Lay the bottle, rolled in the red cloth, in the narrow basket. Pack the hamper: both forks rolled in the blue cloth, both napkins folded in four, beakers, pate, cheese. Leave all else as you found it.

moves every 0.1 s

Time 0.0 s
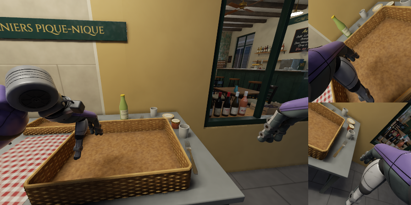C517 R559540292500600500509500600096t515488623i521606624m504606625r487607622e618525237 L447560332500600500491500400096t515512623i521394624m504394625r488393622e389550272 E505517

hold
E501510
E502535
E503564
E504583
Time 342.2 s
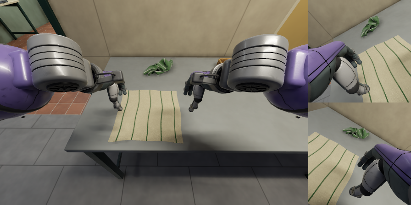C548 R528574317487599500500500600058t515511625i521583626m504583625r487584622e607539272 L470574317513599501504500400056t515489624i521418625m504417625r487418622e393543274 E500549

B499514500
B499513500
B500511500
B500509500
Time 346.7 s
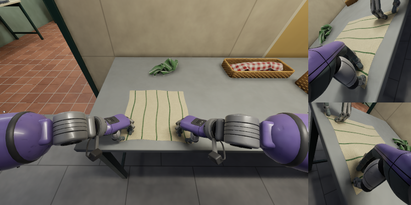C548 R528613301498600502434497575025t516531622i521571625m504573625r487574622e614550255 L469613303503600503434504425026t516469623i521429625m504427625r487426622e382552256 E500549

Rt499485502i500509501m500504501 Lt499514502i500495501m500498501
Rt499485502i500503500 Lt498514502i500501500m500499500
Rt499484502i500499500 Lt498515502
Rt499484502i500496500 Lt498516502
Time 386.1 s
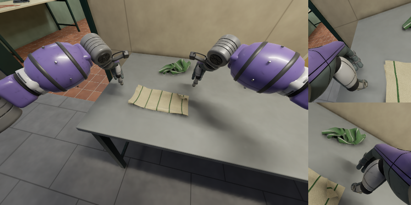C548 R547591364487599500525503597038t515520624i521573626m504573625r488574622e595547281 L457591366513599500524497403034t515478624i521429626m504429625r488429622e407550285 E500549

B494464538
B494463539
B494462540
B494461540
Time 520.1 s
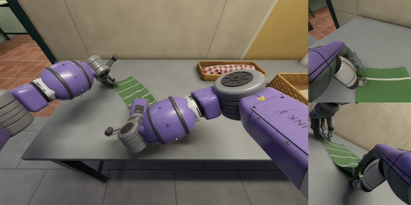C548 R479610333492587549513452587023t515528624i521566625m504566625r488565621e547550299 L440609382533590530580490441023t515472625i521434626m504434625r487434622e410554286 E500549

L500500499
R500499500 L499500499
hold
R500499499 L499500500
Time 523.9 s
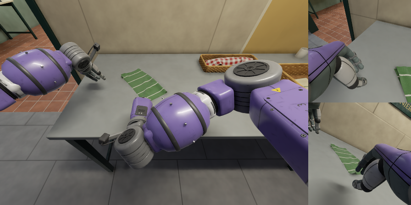C548 R483596321492587549513452587022t515528624i521565625m504566625r488566621e551545299 L427596378533590530580490441022t515472625i521434626m504435625r487434622e399548280 E500549

hold
hold
hold
R502502512497495498500t500494500i500506500m500506500r500507500 L502499492501506504500t500505500i500495500m500495500r500495500
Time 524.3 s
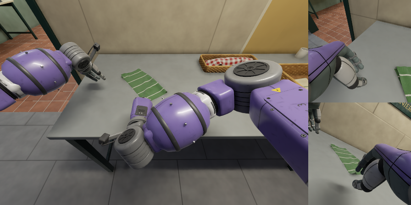C548 R483596321492587548512453587023t515528624i521565625m504566625r488566621e551545300 L427596377532590530580491441023t515472625i521434626m504435625r487434622e399548280 E500549

R503503525495491497500t500488500i500512500m500511500r500512500 L503498484502512507500t500510500i500490500m500489500r500490500
R505503530494489497500t500484500i500516500m500515500r500516500e524483499 L504497482503514509500t501511500i500490500m500489500r500490500
R505503530494488496500e522481499 L504498482503514509500
R505503530494488496500e519483498 L504498482502514508500
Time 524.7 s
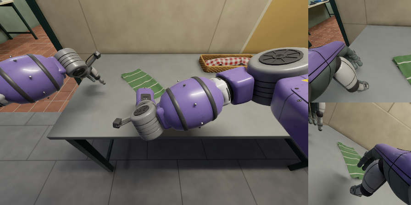C548 R484597332490591540497459591052t515513624i521581625m504581625r488581622e560538299 L429595371527592528568502427044t515483625i521424626m504424625r487423622e393547274 E500549

R504504530494489496500e517486498 L504498481502515508500t500501500
R504503529494489497500e512486498 L504496482503515509500
R504504529494489497500 L504498482502514509500
R504503531494489496500 L505497482502514509500
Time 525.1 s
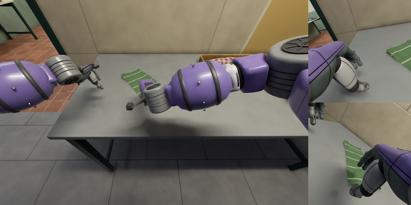C548 R486599345490595530480468593056t515511624i521582625m504582625r488583621e566532299 L430593362520594526550513414046t515484625i521423626m504423625r487423622e387545268 E500549

R504505529494489496500 L505498482502514508500
R504504530494488497500 L504498481503514508500
R504504529494488497500e493488502 L504498481503514508500
R503504529494489496500e486485503 L504498482502514509500
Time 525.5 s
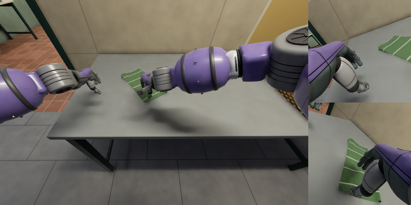C548 R488602358492598518460480590056t515511624i521582625m504582625r488583621e565528299 L432592353512596527526523406046t515484625i521423626m504423625r487423622e383544261 E500549

R503504529494489496500 L504498482502514509500
R503503528494489497500e481492503 L504498482502514508500
R503502527495490497500e482505504 L503499483502513508500
R503503527495490496500e484518503 L503498484502513507500
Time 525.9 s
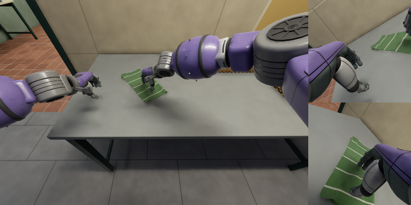C548 R490603370495600509446490584056t515511624i521582625m504582625r488583621e557525300 L433592346506596528503528404046t515484625i521423626m504423625r487423622e379542256 E500549

R503504527495490496500 L504498484502513507500
R502503519496492498500 L503498488502509506500
R501502508 L501500494501504503500
hold
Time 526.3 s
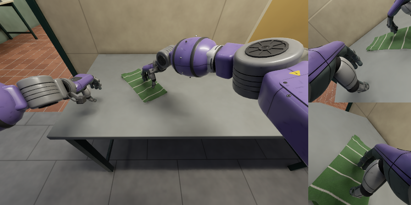C548 R490604377497600503439496579056t515511624i521582625m504582625r488583621e551535301 L434591342502595530491530405046t515484625i521423626m504423625r487423622e377540251 E500549

hold
L500500500
R500504500500501500500
R499510500500502500500
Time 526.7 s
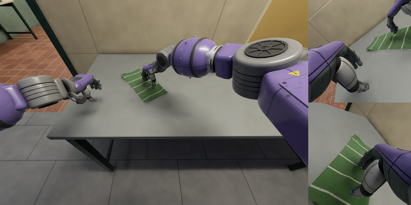C548 R490605377497600503439496579056t515511624i521582625m504582625r488583621e551535301 L434591342502595530491530405046t515484625i521423626m504423625r487423622e377540251 E500549

R498515500500503500500
R498517500500504500500
R500515500500504500500
R500509500
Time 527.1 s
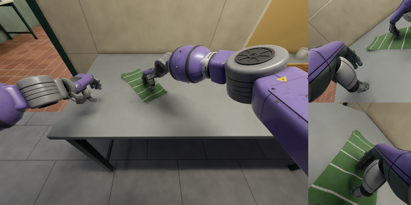C548 R490611377497600503443496582056t515511624i521582625m504582625r488583621e549538301 L434591342502595530491530405046t515484625i521423626m504423625r487423622e377540251 E500549

R500505500
R500504500
R500504500
R500505499
hold
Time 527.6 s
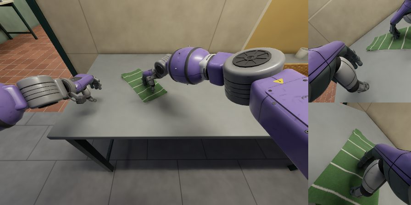C548 R490612377497600504443495582057t514511624i521582625m504582625r488583621e548539301 L434591342502595530491530405046t515484625i521423626m504423625r487423622e377540252 E500549

R500505500t501501501
R501505497500501500500
R504505490500503500500
R506506485500504500500e516492500
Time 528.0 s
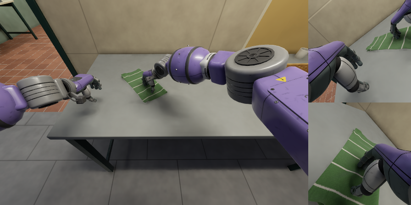C548 R490612376498600503444496583054t513513624i521582625m504582625r488583621e550537301 L434591342503595530491530405046t515484625i521423626m504423625r487423622e377540252 E500549

R506506483500504500500t503497500e518496499
R505505484500504500500t503495500e517498498
R505505484500505500500t503493500e516498498
R505505483501505501500t502492501e514497499
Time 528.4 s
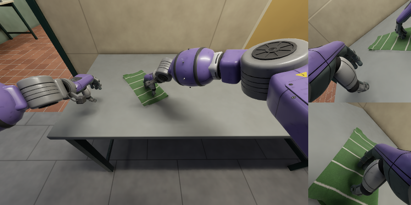C548 R492613369498600504451496587052t515515624i521582625m504582625r488583621e557535301 L434591342503595530491530405046t515484625i521423626m504423625r487423622e377540252 E500549

R505505483500504500500t502492501e513498498
R505505483500504500500t502492501e512500498
R504505483500505500500t502493500
R504506483500505500500
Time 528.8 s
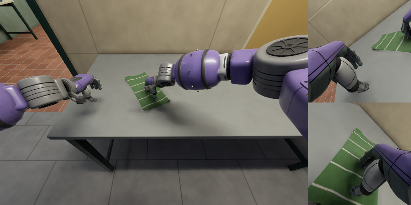C548 R494612362498600504456496590056t516512625i521582625m504582625r488583621e562533300 L434591342503595530491530405046t515484625i521423626m504423625r487423622e377540252 E500549

R504506483500504500500t501494500
R504505483500504500500
R503505482500505500500
R503505483500505500500
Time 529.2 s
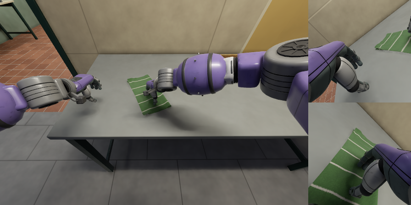C548 R495613356499600504461496592057t516510625i521582625m504582625r488583621e566534299 L434591342503595530491530405046t515484625i521423626m504423625r487423622e377540252 E500549

R503505483500504501500t501496500
R502505486500503501500t501497500
R502505492501502500500
Rt500497500
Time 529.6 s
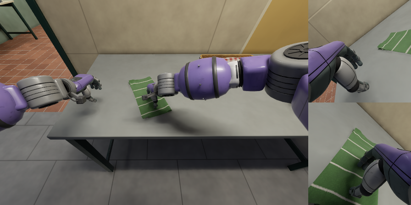C548 R496613350498600504467496594057t516511624i521582625m504582625r488583621e569534298 L434591342503595530491530405046t515484625i521423626m504423625r487423622e377540252 E500549

hold
R500505499500500500500
hold
hold
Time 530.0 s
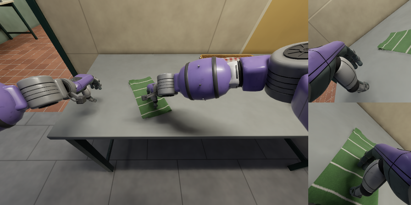C548 R496613350498600504467496594057t515511624i521582625m504582625r488583621e568534298 L434591342502595530491530405046t515484625i521423626m504423625r487423622e377540252 E500549

R502505492500502500500t501497500e501501500
R502505485500504500500e503501499
R502505483501505500500
R501505483501504500500
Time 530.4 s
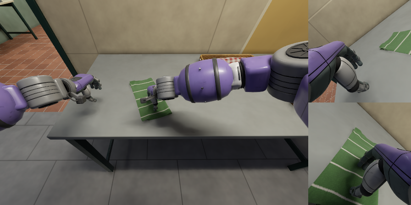C548 R496613346499600504470496595056t515511624i521582625m504582625r488583621e569534298 L434591342503595530491530405046t515484625i521423626m504423625r487423622e377540252 E500549

R501505482500504500500
R501505482500505500500
R501505482500505500500
R501505483500504500500t501495501
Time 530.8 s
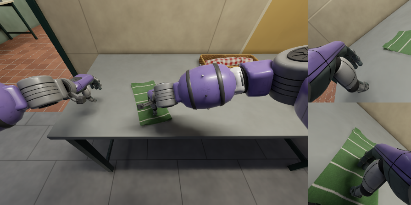C548 R496613339499600504478496597055t515512624i521582625m504582625r488583621e571536297 L434591342503595530491530405046t515484625i521423626m504423625r487423622e377540252 E500549

R500505482500504500500e499503500
R500505482501505499500
R499505482501505499500t502495500
R499506481500505500500t502495500
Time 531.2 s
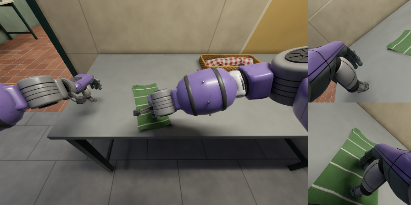C548 R496613332499600504484495599056t514512625i521582625m504582625r488583621e570536297 L434591342503595530491530405046t515484625i521423626m504423625r487423622e377540252 E500549

R499506482500504500500
R499505482500504500500
R498505482500505500500e495506501
R498505482500505500500e492504502
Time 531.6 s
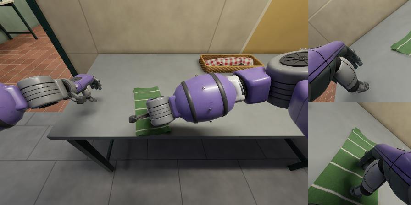C548 R495613325499600504491496599056t515512624i521582625m504582625r488583621e569538297 L434591342502595530491530405046t515484625i521423626m504423625r487423622e377540252 E500549

R498505482501504499500
R498505482501504499500
R497505482500505500500
R497505483500505500500t502494500
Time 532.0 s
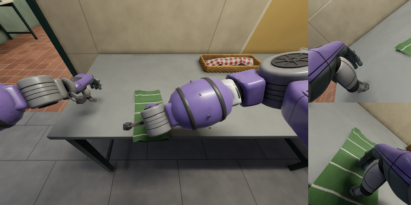C548 R494612318500600504497496600056t515512624i521582625m504582625r488583621e566540298 L434591342503595530491530405046t515484625i521423626m504423625r487423622e377540252 E500549

R498500489
R500495494
R505485495t501498500
R509479493t499503500e509485499
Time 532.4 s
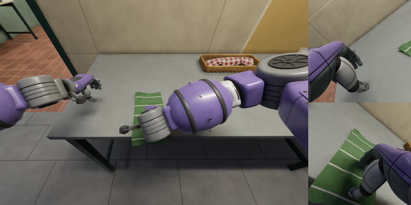C548 R494611315500600504500496600061t517506624i521582625m504582625r488583621e566539298 L434591342503595530491530405046t515484625i521423626m504423625r487423622e377540251 E500549

R507485495t498505500
hold
hold
R500500500
